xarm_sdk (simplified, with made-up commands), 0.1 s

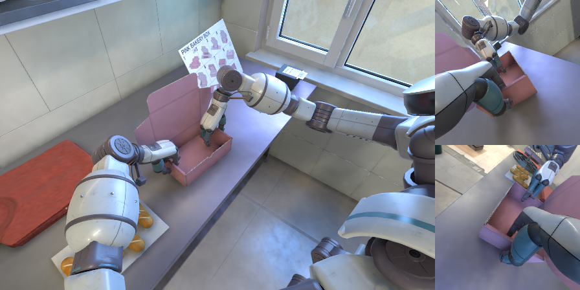R 730 10 28, 2 -11 -99, -7 99 -11, 28, tips 22 25 153, 22 91 155, 8 54 93. L 714 238 43, 4 -21 -98, -6 98 -21, 0, tips 23 -46 151, 25 -70 154, 9 -58 77. Camera 238 505 738, 47 -49 -73, -69 -72 4
right.set_servo_cartesian([729.7, 10.5, 27.6, -173.8, 0.8, -175.8])
right.set_gripper_position(197)
right.move_thumb(21.6, 24.7, 153.2)
right.move_index(21.7, 91.4, 155.0)
right.move_middle(8.5, 53.9, 93.1)
left.set_servo_cartesian([713.5, 238.4, 43.4, -168.0, 1.4, -176.1])
left.set_gripper_position(0)
left.move_thumb(22.6, -45.9, 150.8)
left.move_index(25.1, -69.6, 153.9)
left.move_middle(9.0, -57.7, 77.4)

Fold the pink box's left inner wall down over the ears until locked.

right.set_servo_cartesian([730.9, 1.9, 22.8, -188.3, -0.1, -175.6])
right.set_gripper_position(235)
right.move_thumb(21.6, 20.4, 153.2)
right.move_index(22.2, 93.1, 154.5)
right.move_middle(8.3, 54.7, 94.1)
left.set_servo_cartesian([714.7, 240.0, 20.4, -168.2, 0.2, -176.1])
left.move_thumb(23.4, -58.0, 146.9)
left.move_index(27.6, -53.0, 147.5)
left.move_middle(9.1, -56.3, 78.5)
